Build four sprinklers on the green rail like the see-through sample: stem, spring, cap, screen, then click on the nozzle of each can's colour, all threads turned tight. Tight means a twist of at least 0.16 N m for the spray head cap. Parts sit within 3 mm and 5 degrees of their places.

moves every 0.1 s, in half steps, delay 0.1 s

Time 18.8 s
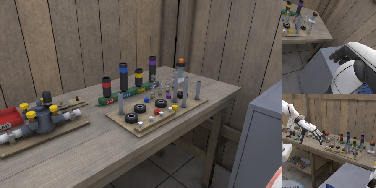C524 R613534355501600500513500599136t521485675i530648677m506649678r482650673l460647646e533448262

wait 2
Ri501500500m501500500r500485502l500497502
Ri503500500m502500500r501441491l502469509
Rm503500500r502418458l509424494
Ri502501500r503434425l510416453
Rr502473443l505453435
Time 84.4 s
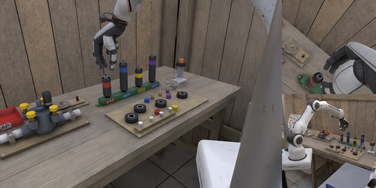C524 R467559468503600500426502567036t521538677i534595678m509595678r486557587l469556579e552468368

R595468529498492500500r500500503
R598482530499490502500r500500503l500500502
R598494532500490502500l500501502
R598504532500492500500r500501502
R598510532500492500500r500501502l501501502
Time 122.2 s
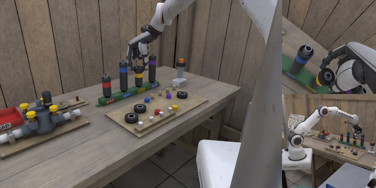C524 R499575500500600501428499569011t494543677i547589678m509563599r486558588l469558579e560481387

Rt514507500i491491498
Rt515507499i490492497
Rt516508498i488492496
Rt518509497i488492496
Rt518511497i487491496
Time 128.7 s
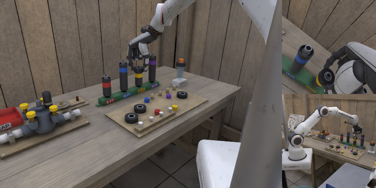C524 R499576501499600501428499569027t512532677i530600678m509563599r486558588l469558579e560481387

Rt511515497i494486497
Rt503498500i497501500
Rt500495499i500504500
Rt496496499i503503500
R501498498t488500500i512500500
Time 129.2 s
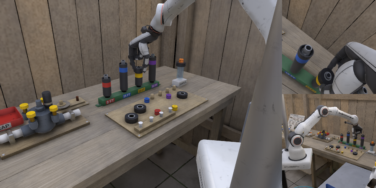C524 R499575500499600501428499569032t521529677i521603678m509563599r486558588l469558579e560481387

Rt479506500i521494500
Rt476512500i523489500
Rt484513500i515488500
Rt496513500i503489499
Rt507514500i494487498
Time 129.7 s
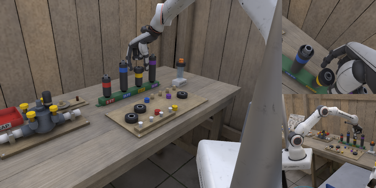C524 R499575500500600501428499569016t492540677i549592679m509563599r486558588l469558579e560482387

Rt511514500i492487497
Rt513509500i493490497
Rt513507500i492491497
Rt514507500i490492497
Rt516507499i489492497
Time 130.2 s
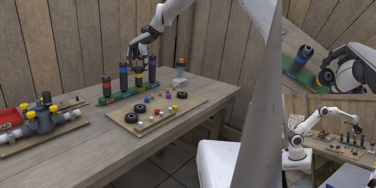C524 R499576500499600501428499569014t497541677i545591678m509563599r486558588l469558579e560482387

Rt517508498i488492496
Rt519509497i488491496
Rt518512497i488489496
Rt516514497i490488497
Rt512515497i493486497
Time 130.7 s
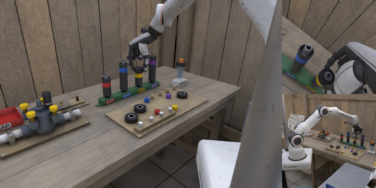C524 R499576501499600501428499569027t513532677i529599678m509563599r486558588l469558579e560482387

Rt504499499i496501500
Rt501496499i499503500
Ri501504500
Rt492498500i507501500
Rt482503500i517497500
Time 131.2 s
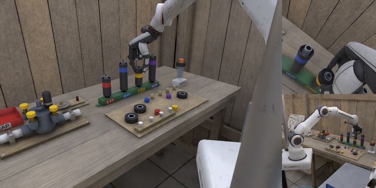C524 R499575500500600501428499569033t521529676i522604678m509563599r486558588l469558579e560481387

Rt475510500i523490500
Rt479513500i519488500
R501498498t491513500i508489499
Rt504513500i498488498
Rt511514500i492487497
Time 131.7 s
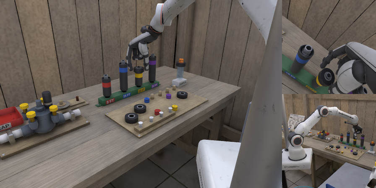C524 R499576500500600501428499569015t492540676i549592678m509563599r486558588l469558579e560482387

Rt513509501
Rt513508501i493490498
Rt514507500i492491497
Rt515507499i489492497
Rt517507498i488493496
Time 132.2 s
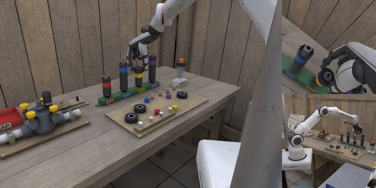C524 R499576501500600501428499569015t498540677i544591678m509563599r486558588l469558579e560482387

Rt518508498i487492497
Rt519510498i488490497
Rt517513497i489488497
Rt515515497i492487497
Rt507500499i494500499
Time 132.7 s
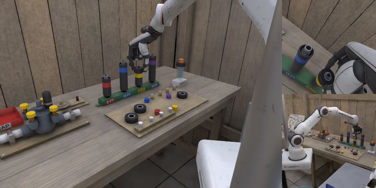C524 R499576501499600501428499569028t515532677i525600679m509563599r486558588l469558579e560482387

Rt505498499i498502499
Rt503496500i499504500
Rt497498500i504502500
Rt486501500i513499500
Rt477508500i522493500
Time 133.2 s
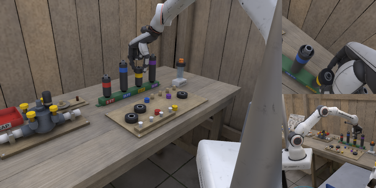C524 R499576500500600501428499569034t520528677i522604678m509563599r486558588l469558579e560481387

Rt477513500i522488500
Rt487513500i513488500
R501498498t500512500i502488499
Rt509514500i494487498
Rt511514500i492487497
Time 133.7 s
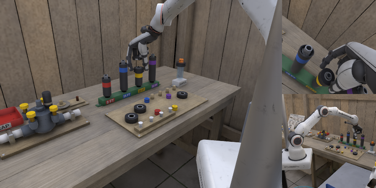C524 R499576500500600501428499569012t493542677i548589678m509563599r486558588l469558579e560482387

Rt512508500i492491497
Rt513507500i491492497
Rt515506500i490493497
Rt518506499i490494497
Rt520507499i489494497
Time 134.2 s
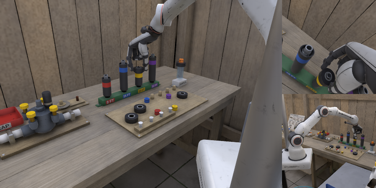C524 R498576500499600501428499569015t497540676i542591678m509563599r486558588l469558579e560482387

Rt521508498i488493497
Rt521510498i487491497
Rt520511498i489489497
Rt519513498i492488497
Rt515510499i496490498
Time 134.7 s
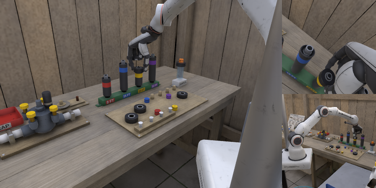C524 R498576500500600501427499568026t507533676i526599678m509563599r486558588l469558579e560482388

Rt511501500i499498499
Rt510495501i499505500
Rt508495500
Rt502497500
hold
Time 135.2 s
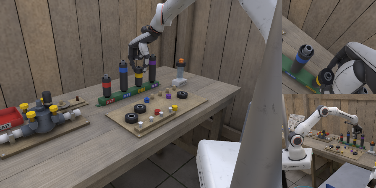C524 R498576500500600501428499569034t521528676i521604678m509563599r486558588l469558579e560481387

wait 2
Rm500499503r500500502l500500501
Ri500501500m500499507r500500503l501498504
Rm500500503r500500503l501498504
Rt500497500i500504500m500500503r500500503l501498504
R501496498t500493500i500507500r500500503l500500502
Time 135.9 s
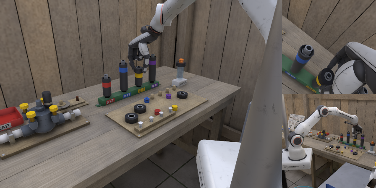C524 R499576500500600501428499569035t521527677i521605678m509562603r486558591l470556583e560482387

R503488495r500499502
R502470491l500500501
R503452479500498500500
R505440452500494500500
R507438426500488500500
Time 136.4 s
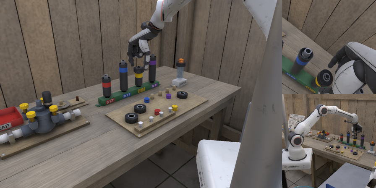C524 R499570498500600501428499569044t521521677i521612678m509562605r486557594l469555585e560478385

R509448407500484500500
R509468397500480498500
R510486393498480499500
R511500391496480499500
R510518395496480499500
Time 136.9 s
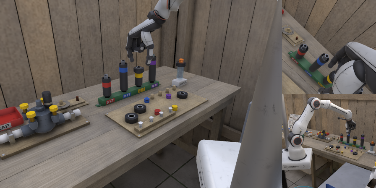C524 R500560475500600503418498558045t521521677i521612678m509562605r486557594l469555585e566462367

R509538399496480499500
R507556410496482499500
R508574422498486500500
R508590438498490500500
R505592460
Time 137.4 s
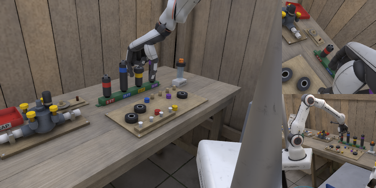C524 R502574449500600502410499543045t521521677i521612678m509562605r486557594l469555585e568457357

R503590477
R504576489
R503554495
R501530498
R501512498
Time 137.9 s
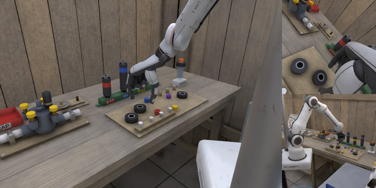C524 R503594444500600501409500542045t521521677i521612678m509562605r486557594l469555585e565461365

hold
hold
R495508495500498500500t500504500i500498500
R488522493t500507500i500495500
R490526494i500495500
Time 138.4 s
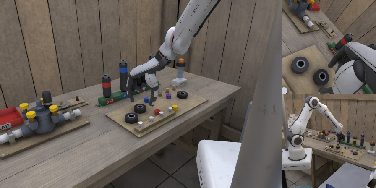C524 R502596444500600501409500542044t521521677i521612678m509562605r486557594l469555585e564462365

R499520496t500505500i500494500
R504514499t500504500i500494500
R502510500t500504500i500494500
Rt500504500i500494500
R501500498t500499500i500494500
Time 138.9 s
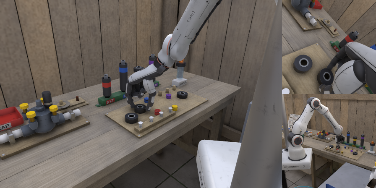C524 R501602444500600500409500541031t521530677i521602678m509562605r486557594l469555585e563464368

Rt500503499i500496499l501500499
Rt501508499i501492498m500500497r500501497l501501497
Rt501514498i501489498m500499495r500500496l501501496
R501496498i501489498r500500496l501501496
R500480500t501514498i501487498m500500495r500500496l501501496
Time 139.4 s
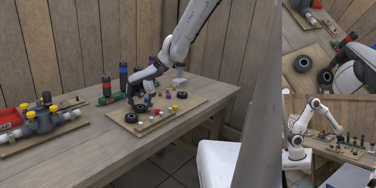C524 R501602444500600501409500542028t521531677i521600678m509561601r486557590l470556581e563464368

R498462500m500500495r500500496l500501497
R489438507i502487497m500500496r500501496l500500497
R480422511500502500500m500500496r500501496l500501497
R465414518500508500500m500500496r500501496l500501497
R456420525500512500500m500500496r499501496l500501497
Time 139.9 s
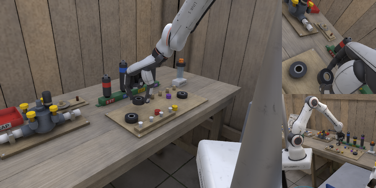C524 R499590445500600501409499542027t521531677i522600678m509561595r486558585l470558576e564460363

R446426531500512500500t501513498m500501497l500501497
R440434535500514500500m500502498r500502498
R435442538500518500500
R431448539500518500500m500502499r500502499
R426456542502518501500
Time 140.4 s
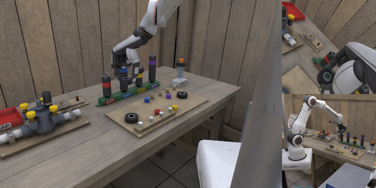C524 R484572454500600500415500553028t521531677i522599678m509563590r486560580l469559572e560460361

R424466543502520501500
R431480539502518501500
R442492534502514501500
R462506521502508501500
R480514509
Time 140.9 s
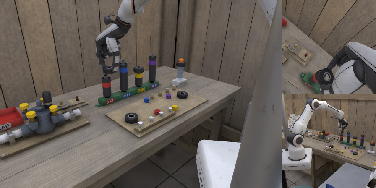C524 R465564465501600500425500566029t521531677i522599678m509564589r486561580l469559572e550468367

R494512501
hold
hold
hold
hold
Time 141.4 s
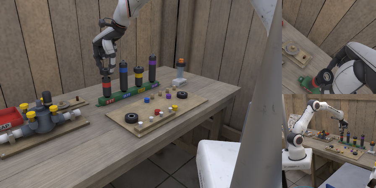C524 R462567467500600501426499567029t521531677i522599678m509564589r486561580l469559572e548470369

R501502498
R502506500500500502500
R502508500
R501508498
R501510498
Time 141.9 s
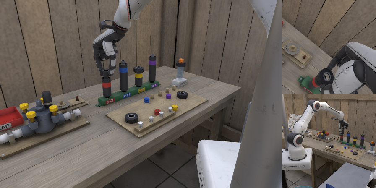C524 R462568467499600501426499567029t521531677i522599678m509564589r486561580l469559572e548470369

R501510498
R501510498
R501508498
R501508498
R501508498
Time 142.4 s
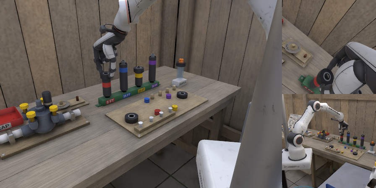C524 R462572467499600501426499567029t521531677i522599678m509564589r486561580l469559572e548471370

R501510498
R501508498
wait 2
Rt501507499i501494499m500500502r500500501l500500501
Rt500496500i500504500m500500503r500499503l500499502
Rt497495500i502504500m500499504r500499504l501499503
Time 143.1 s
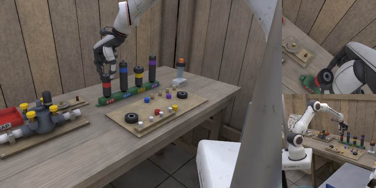C524 R462574467499600501426499567030t521531677i522600678m509564590r486561581l469559573e547472371

Rt489498500i511502500m500499503l501499503
Rt480504500i519496500m500500503r500500503
Rt478510500i521491500l500500502
Rt485511500i514489500m500500502r500499502
R501498498t497512500i504489499m500500502l501500502
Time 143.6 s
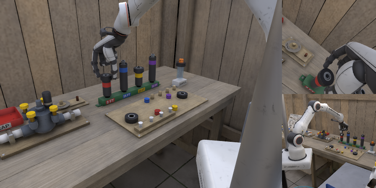C524 R462574467499600501426499567028t501532677i542598678m509564595r486560585l469558577e547472371

Rt506513500i495487498r500500501
Rt510514499i492487497m500500501r500500501
Rt512509500i493489497m500500501
Rt513508500i492490497r500500501
Rt514508500i491491497m500500501
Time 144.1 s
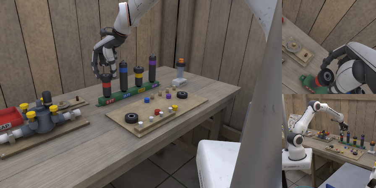C524 R462574467499600501426499567015t498540677i545590678m509564597r486559587l470558579e547472371

Rt514508499i489492497l500500501
Rt516509498i489491496
Rt517510497i489490496
Rt516511497i489489496
Rt515513497i491488497m500500501
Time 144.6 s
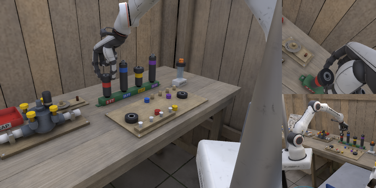C524 R462574467499600501426499567025t510533677i533597678m509564598r486559588l469558580e547472371

Rt512514497i494487497
Rt504499500i497501500
Rt501496500i499504500r500500501
Rt499496500i500504500
Rt493498500i507502500
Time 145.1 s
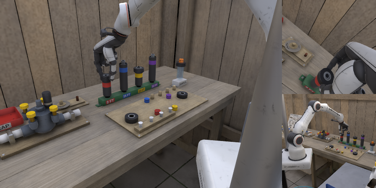C524 R462574467499600501426499567032t521529677i522601678m509564599r486559588l469558580e547472371

Rt483502500i516498500
Rt477508500i521492500
Rt481511500i518490500
Rt492511499i508490499
Rt504513499i498488498
